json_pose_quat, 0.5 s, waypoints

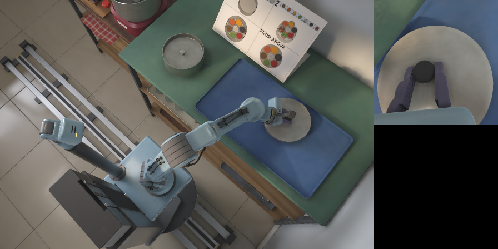R 574 -288 47, 54 -63 -56, -76 -65 1, 31. Base. Camera 54 -316 1166, 20 27 -94, 69 -73 -6
{"arm": {"position": [0.574, -0.288, 0.047], "rotation": [0.198, 0.805, -0.365, 0.424], "gripper": 0.031}, "base": [0.000, 0.000, 0.000]}

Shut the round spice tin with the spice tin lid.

{"arm": {"position": [0.569, -0.231, 0.124], "rotation": [0.155, 0.835, -0.290, 0.440], "gripper": 0.000}}
